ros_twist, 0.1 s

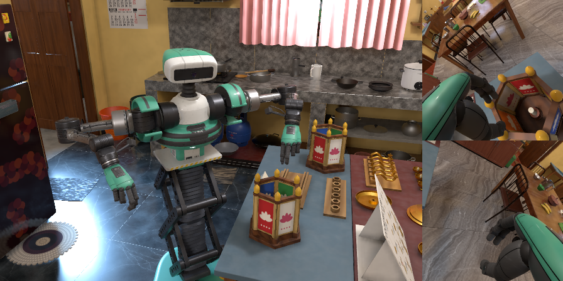R 397 -400 331, 0 0 -100, 96 26 0, 34, tips 15 22 124, 24 71 125, 6 71 125, -10 40 66, -21 39 60. L 395 256 342, -1 0 -100, -76 65 1, 40, tips 15 -19 124, 23 -74 126, 6 -75 126, -10 -40 67, -21 -39 60. Base. Camera 1491 -624 1031, -82 41 -40, 45 89 -2

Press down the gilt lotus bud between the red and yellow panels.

right_twist: {linear: {x: 0.000, y: 0.000, z: 0.000}, angular: {x: 0.00, y: 0.00, z: 0.00}}
right_gripper: {position: 0.035}
right_thumb: {thumb_x: 0.000, thumb_y: 0.000, thumb_z: 0.000}
right_index: {index_x: 0.000, index_y: 0.000, index_z: 0.000}
right_middle: {middle_x: 0.000, middle_y: 0.000, middle_z: 0.000}
right_ring: {ring_x: 0.000, ring_y: 0.000, ring_z: 0.000}
right_little: {little_x: 0.000, little_y: 0.000, little_z: 0.000}
left_twist: {linear: {x: 0.001, y: -0.209, z: -0.004}, angular: {x: 0.00, y: -0.04, z: -0.63}}
left_gripper: {position: 0.040}
left_thumb: {thumb_x: 0.000, thumb_y: 0.000, thumb_z: 0.000}
left_index: {index_x: 0.000, index_y: 0.000, index_z: 0.000}
left_middle: {middle_x: 0.000, middle_y: 0.000, middle_z: 0.000}
left_ring: {ring_x: 0.000, ring_y: 0.000, ring_z: 0.000}
left_little: {little_x: 0.000, little_y: 0.000, little_z: 0.000}
cmd_vel: {linear: {x: 0.000, y: 0.000}, angular: {z: 0.00}}
